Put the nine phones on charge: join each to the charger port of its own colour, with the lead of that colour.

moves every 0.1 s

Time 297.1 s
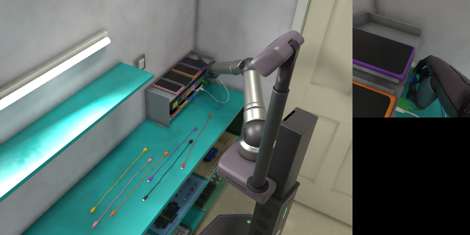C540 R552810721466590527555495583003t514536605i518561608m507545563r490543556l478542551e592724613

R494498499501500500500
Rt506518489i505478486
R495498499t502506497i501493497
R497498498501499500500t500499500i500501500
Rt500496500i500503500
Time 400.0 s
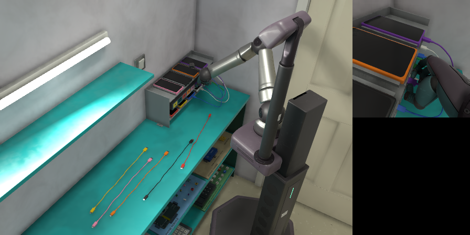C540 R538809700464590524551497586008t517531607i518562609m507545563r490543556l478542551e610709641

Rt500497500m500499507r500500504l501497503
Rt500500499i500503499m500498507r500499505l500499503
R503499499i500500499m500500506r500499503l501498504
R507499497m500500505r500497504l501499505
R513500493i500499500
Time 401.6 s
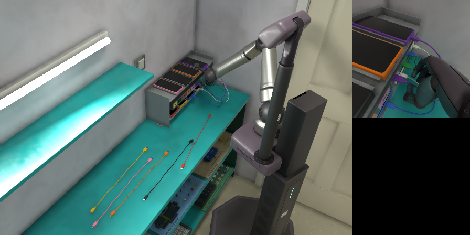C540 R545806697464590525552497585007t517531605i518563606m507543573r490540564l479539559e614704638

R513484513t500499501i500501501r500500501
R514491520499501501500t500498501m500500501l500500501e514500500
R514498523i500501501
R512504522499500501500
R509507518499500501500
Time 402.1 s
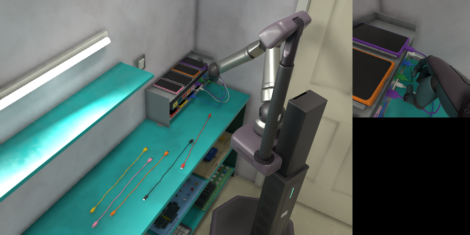C540 R551804704463590524553499585010t517529606i518565608m506543574r490540566l479539560e619703638

R506506512
R503503506
hold
hold
hold
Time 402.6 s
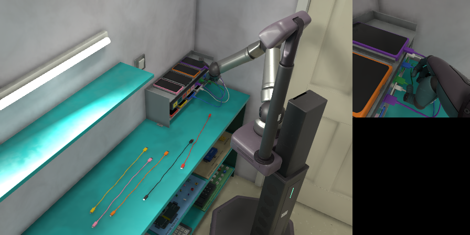C540 R551805707463590523553500585010t517529606i518565608m506543574r490540566l479539560e620705639

hold
hold
hold
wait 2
R497509499500502500500
R495518499500503500500t500505500i500495500
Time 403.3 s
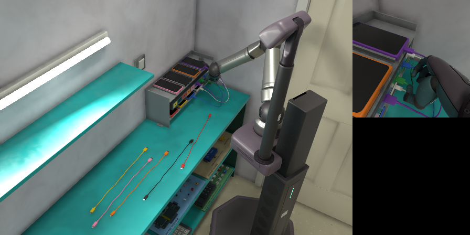C540 R551806707463590524553500585010t517529606i518565608m506543574r490540566l479539560e619705639

R494518499500503500500
R496511499i500495500
Ri500496500
Rt500501500
Rt500502500i500498500
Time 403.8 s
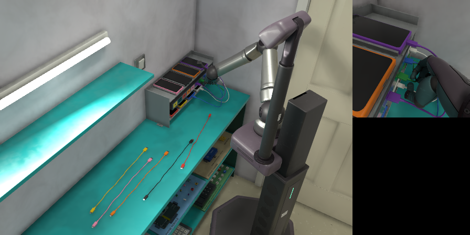C540 R550811707464590524556500583001t517535606i518558608m506543574r490540566l479539560e617709642

Rt500500499i500497499
Rt501507496i502491495m500500498r500501498l500500498
R500499500t501502498i501497498m500501500r500501500l500500499
R497498503t500500501i500502501m500500501r500500501l500500501
R493498505i499504502l500500501
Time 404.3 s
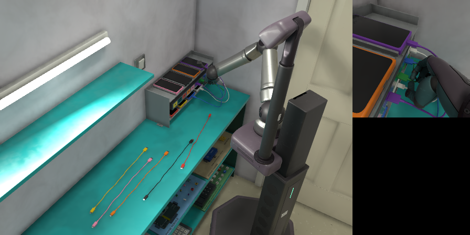C540 R549811707464590524556500583000t518537605i519556607m506543574r490540566l478539560e617709642

R489498506t499499503
R488499506t500499501
R484498506
R481498507
R483499505i501497498
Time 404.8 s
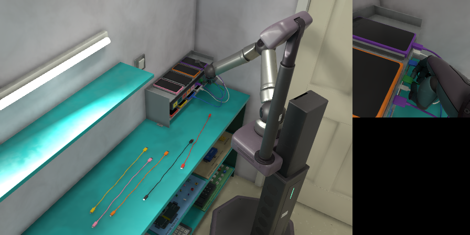C540 R547810709464590525556500583000t509537604i518560609m506543575r490540566l478539560e614710643

R485499504t508505499i501492496m500500498r500500498l501500499
Rt510510497i502487493m500500497r500500497l501500497
Rt509514494i503485491r500500498l501500498
R493499500t508510496i502489494
R494500499t507500500i500498498m500500501r500500501l500500501
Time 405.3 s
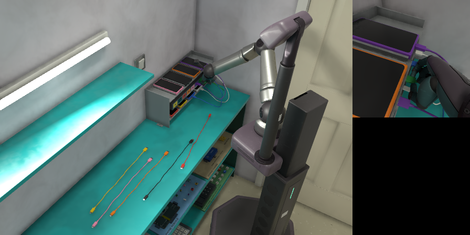C540 R546810710464590525556500583001t511536604i518561608m507543572r490540564l479539557e613711643

Rt506493503i499504499m500500503r500500502l500500502
Rt506492502i499505500
Rt508491502i499504500
R495500497500501500500t508490502
Rt509490502
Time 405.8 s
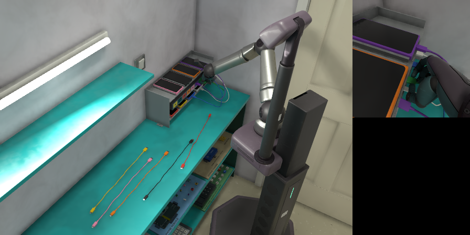C540 R545810711463590524555500583006t514533605i518564607m507543574r490540566l479539559e614711643

R497500496t509489503
R508500490t509489503i500503501m499501500
R519500485t508489502i499504501e514492495
R520500485t506488501
hold
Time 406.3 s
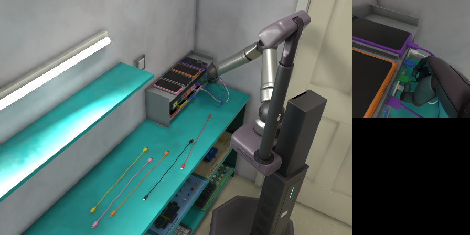C540 R550810708463590524556500583015t524526606i517567608m506544574r490540566l479539559e617709642

R505499492t499490501i500499500
Rt497496500
Rt497498500
Rt496501500
Rt496502499i500499500
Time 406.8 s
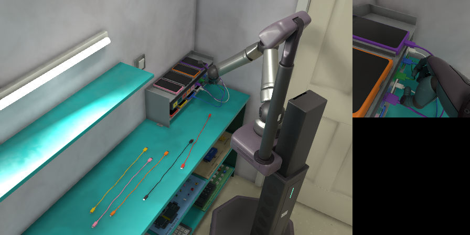C540 R551810707463590524556500583018t521523606i517567608m506544574r490540566l479539559e618708641

Rt495503499
Rt496503499
Rt497503499
Rt500503501
hold
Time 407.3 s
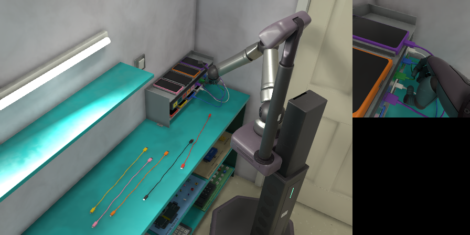C540 R551810707463590525556500583013t516527605i517566608m506544574r490540566l479539559e618708641

hold
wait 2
R502489498500498500500i500497499m501500500
R502480496500497500500t501507497i501491496m501500498r500500498l500500499
R499477489501497500500t501503499i501496498m500499500r499500500l501500500
R493482481500497500500t501509497i501492497m500500498r500500498l500500498
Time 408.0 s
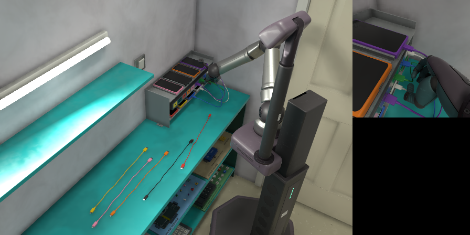C540 R551806706463590524554500584005t517532604i518560605m506544573r490540565l479539559e619705639

R488490476t500497502i499504502m500500501r500500501l500500501
R484496474500499500500
R484504477
R485511483
R489518490500502500500
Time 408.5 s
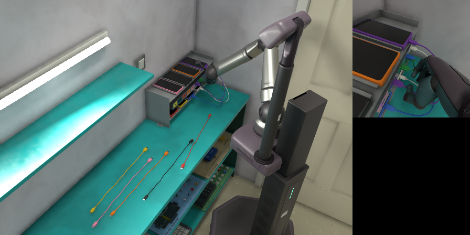C540 R546805697463590524553500585009t517530606i518564607m506544574r490540566l478539560e616703637

R492521496500504500500
R495516499e491515510
hold
hold
Rt500505500i500495500
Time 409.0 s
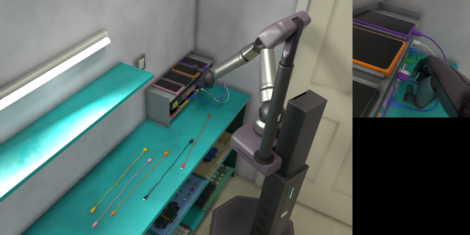C540 R543811696464590525556500583010t517529606i518564607m506544574r490540566l478539560e612707641

hold
Ri501495500
Rt500502500i500496500
hold
Rt500502500
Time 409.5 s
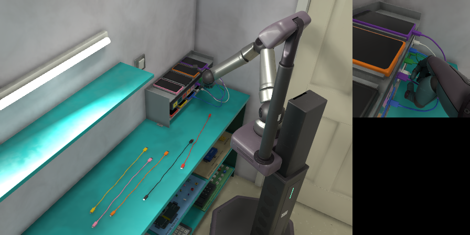C540 R543811696464590525556500583000t517535607i518557608m506544574r490540566l478539560e612707641

Rt500500499i500498499
Rt501507495i502491495m500500498r500500498l500500498
Rt501502499i501497499m499500500r500500499l501500500
R497499503t501508496i501493496m500500498r500500498l501500498
R493498505t500498503i499504502m500500501r500500501l500500501
R489498507i499505502l500500501
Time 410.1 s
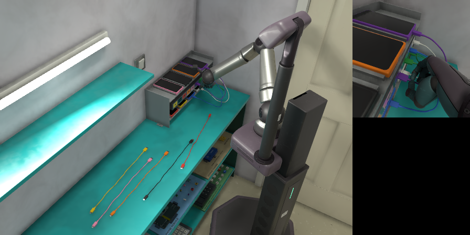C540 R543811697464590525556500583000t517539604i519554606m506543572r490540564l479539558e612708641

R486498507t500497503m500500502r500500502
R485498506i499504502
R482498507
R482498507i499503503
Rt501500500i499503504
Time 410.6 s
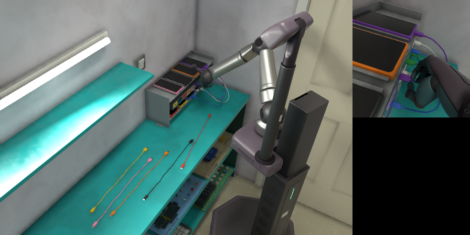C540 R542811698464590525557500582000t517536607i519557606m506543574r490540566l479539560e610709642

Rt501504498i500500502m500500499r500500499
Rt501506496i500498500m500500498r500500498l500500499
R485497507t501503498i500500501m500500499r500500499
R486497506t500496500i499504502
Rt501490502i499508503m500500501r500500501l500500501
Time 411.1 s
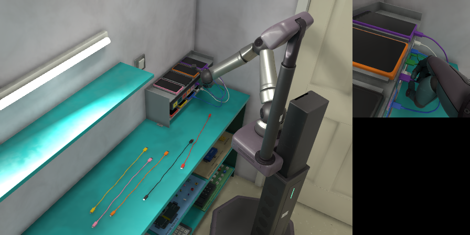C540 R542811698464590525557500582000t517538605i519557604m506544573r490540565l478539559e610709642

Rt501489503i499509504
Rt500493501i498509505
Ri498509506
Rt500500499i498510506
R489498507i498511507
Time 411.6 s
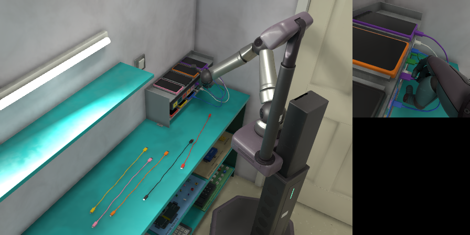C540 R541811697464590525557500582010t517528607i518562604m507544574r490540566l478539560e610709642

R500498502i498511507
R514501494i499505503
R525501489i500498499
R520499492i500497498
Ri501495498
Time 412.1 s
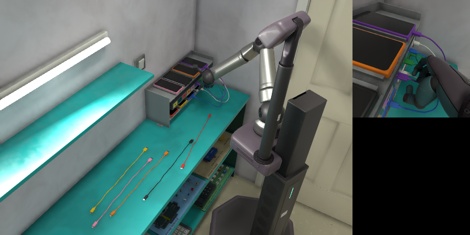C540 R544810697463590525556500583013t518528606i517569609m506544574r490540566l478539560e612707640

hold
hold
hold
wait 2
R502499499
hold
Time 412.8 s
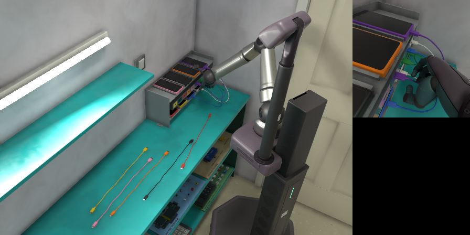C540 R545810696464590525556500583012t518528606i517566608m506544574r490540566l478539560e613706640

hold
hold
hold
R506489489i500498499
R510478478t500502499i501496498m500500499r500500499l501500499e511480486
R510469463t500500499i500498499m499500500r500501500l501500500
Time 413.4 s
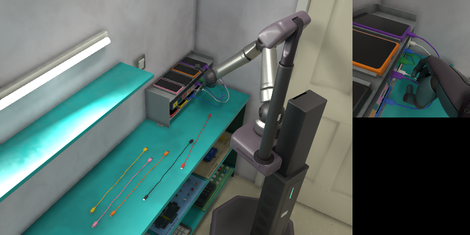C540 R547807693464590525556500583009t518529606i518563607m506544573r490540565l479539559e614704638

R506468454t500503499i500496499m500500499r500500499l501500499
R501468448t500500501i500501501m500500501r500500501l500500501
R499470447t499497501i499505501
R500477448500502500500
R501486452500506500500t500497500
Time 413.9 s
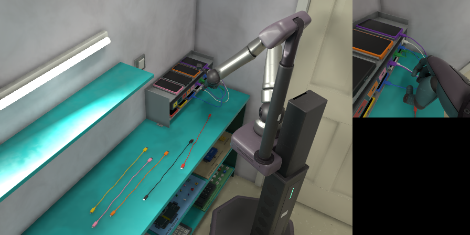C540 R547795673464590526557499582013t517527606i517567608m506543574r490540566l479539560e616691627

R501497463500512500500e486496495
R502507475500518501500l500500499
R502515484500521501500
R503520489500523501500
R503524491500524500500
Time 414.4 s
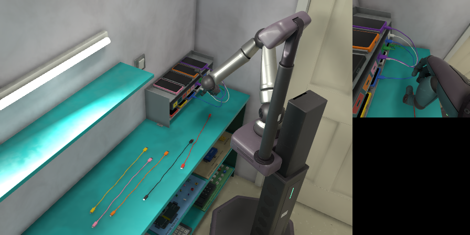C540 R548799664470589534576500566014t517527606i517568608m506543574r490540566l478539559e608693628

R503525492501525500500
R503527493501525500500
R503527493501524500500
R503527493501524501500
R504527493501524501500
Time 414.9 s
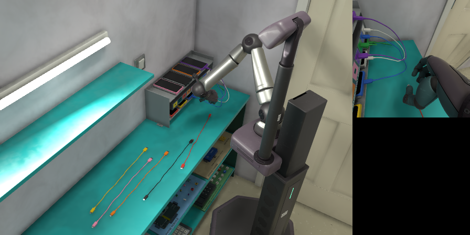C540 R549810662483589543593500537014t517526606i517568608m506543574r490540566l478539559e595703635

R504527493501524501500
R504528493501525500500
R503528493501525500500e479534513
R503528493501525500500
R504527493501524500500
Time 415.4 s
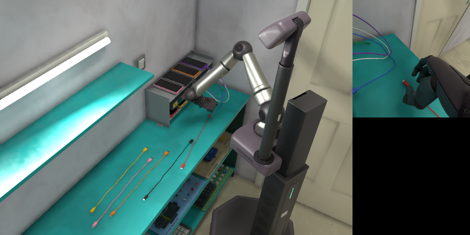C540 R550821659499588548600500503014t517526606i517568608m506543574r490540566l478539559e586716640

R504526493501524500500
R504525492501524500500
R503523493501523500500
R503516495500517500500
hold
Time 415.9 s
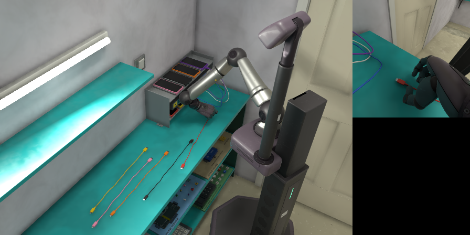C540 R552830657513587547596500473014t517526606i517568608m506543574r490540566l478539559e581727643

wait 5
R501500500
hold
hold
R505505507t500502499i500498499
R508511513t500506498i501494497m500500498r500500498l501500499
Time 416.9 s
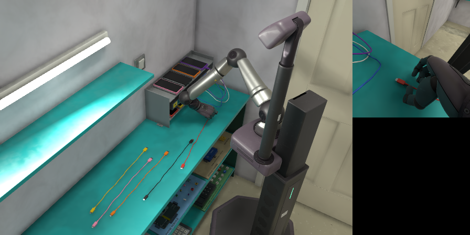C540 R553831658514587547596500472013t517528606i517567607m506543574r490540566l478539559e581728644

R511517517t500503499i500497499m500500499r500500499l501500500
R510519516t501507498i501494498m500500498r500500498l500500498
R508520512t500498502i499502502m500500501r500500501l500500501
R505519507t500497502
R503516503i499503502
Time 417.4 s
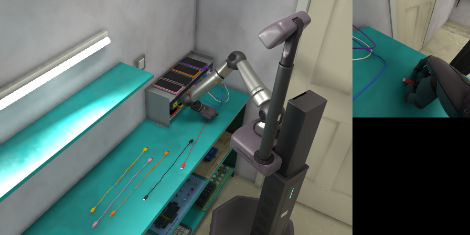C540 R555839663514587546596500472010t518530606i517565608m506543574r490540566l479539559e582733645

R502513501m500500501
hold
hold
R501503500500500501500
Rt500505500i501495500
hold
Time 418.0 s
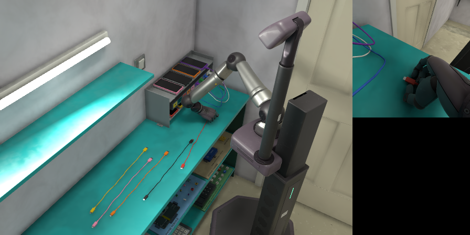C540 R556841663514587547596500472010t518529606i518565607m506543574r490540566l479539560e581735646

hold
Ri500496501
R501502499i500496501
Rt499502501i500496501
Rt499500499i500499499
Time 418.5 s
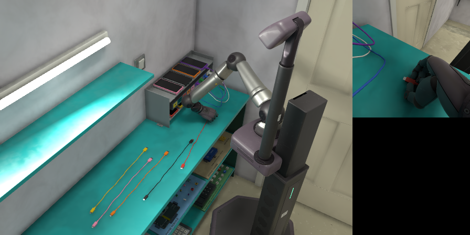C540 R556841663514587547596500472003t518533606i519558608m506543574r490540566l479539560e582734646

Rt500506497i501495497m500500498r500500498l500500498
Rt501511494i502490494m500500497r500500497
Rt501512494i502489494m500500497r500500497l501500497
R501499499t501512494i502488494m500500497r500500497
R501495500i502487494m500500497r500500497l501501497
